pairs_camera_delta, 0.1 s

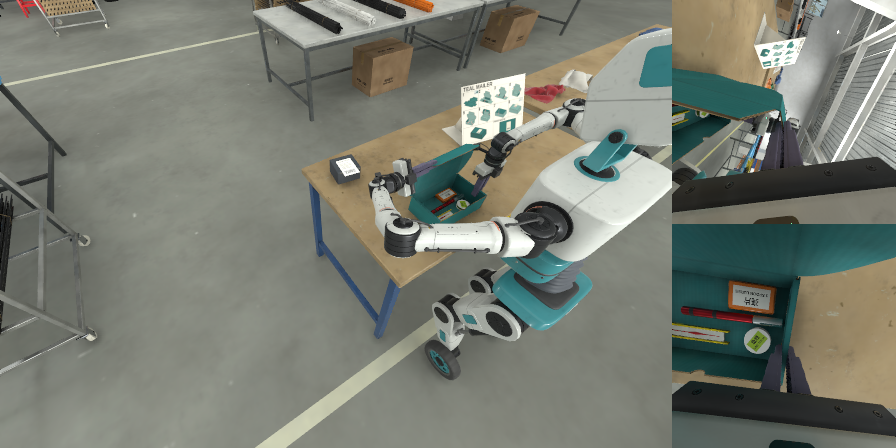R 619 -139 1237, 1 63 78, 85 -42 33, 9. L 365 -226 1054, 85 -42 33, -26 -86 -43, 2. Base. Camera 1721, -1 -63 -78

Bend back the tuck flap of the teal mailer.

R: position x=+0 y=+0 z=+0 grip=+30 | L: position x=+0 y=+0 z=+0 grip=+36 | base forward=+0 left=+0 turn_left=+0.0
